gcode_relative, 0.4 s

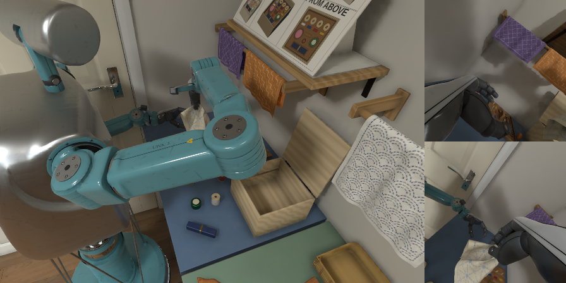R 444 -16 328, 3 8 -100, 38 92 9, 0, tips 16 46 121, 21 57 125, 4 54 123. L 492 147 143, 40 -91 -9, -92 -40 -5, 60, tips 15 -10 124, 21 -84 125, 4 -84 125. Base. Camera 105 -642 807, 41 63 -67, 84 -54 2

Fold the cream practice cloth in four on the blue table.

T1 G91 G1 X3.7 Y16.8 Z0.9 A0.0 B-0.2 C7.3 S0.0
T2 G91 G1 X-3.7 Y-3.7 Z-2.7 A-4.9 B0.1 C-0.2 S60.0
